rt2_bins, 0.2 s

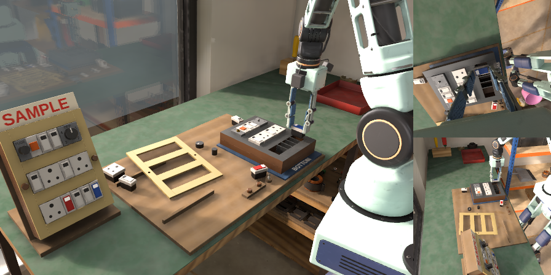R 313 -311 116, 0 0 -100, -98 19 0, 43. Base. Camera -5 668 611, 48 -73 -49, -83 -56 2

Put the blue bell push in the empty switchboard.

0 128 128 115 128 128 130 190 128 128 128
